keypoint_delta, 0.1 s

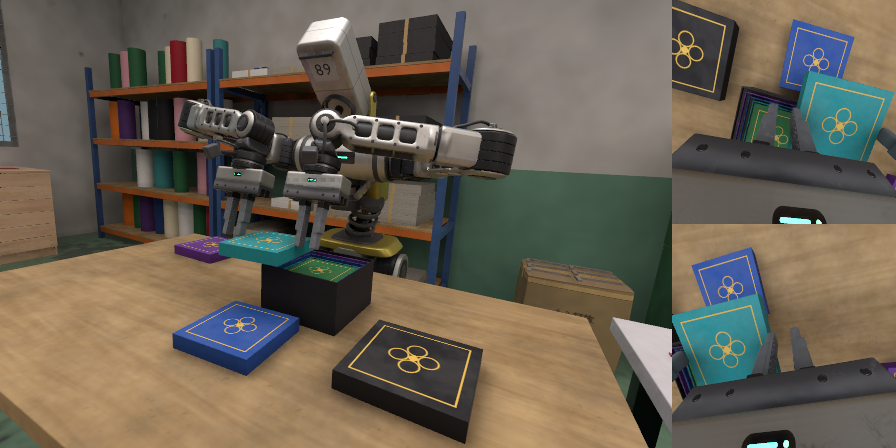R -194 146 645, -13 96 -26, -91 -1 42, 20. L -43 145 574, -12 95 -28, -91 0 42, 19. Base. Camera 1097, 1 19 98, 100 -5 0

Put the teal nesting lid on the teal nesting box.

R550499513505500497498501502 L547500508495500505502500499 B500500500
